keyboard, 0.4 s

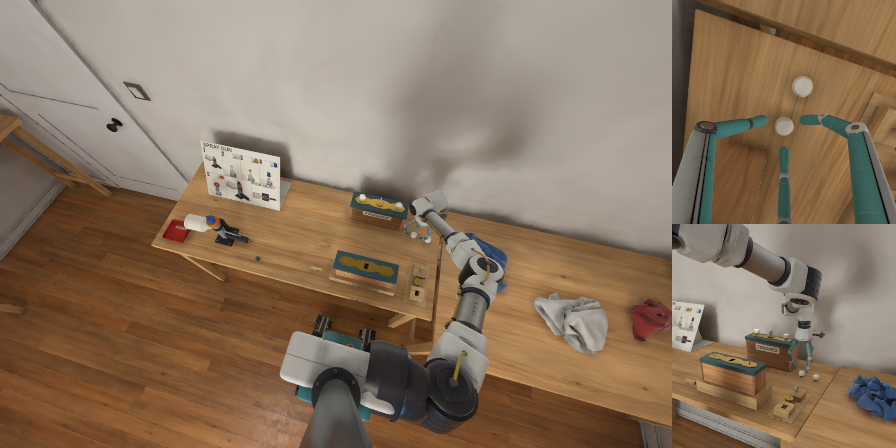R 391 1197 548, 0 100 0, -47 0 -88, 56, tips 0 -35 199, 29 17 200, -29 17 200. Base. Camera 1246, 0 90 45, 100 0 0

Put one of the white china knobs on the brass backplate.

> a1 f5 s1 x6 thumb 0 4 -1 index -4 -3 0 middle 5 -3 0
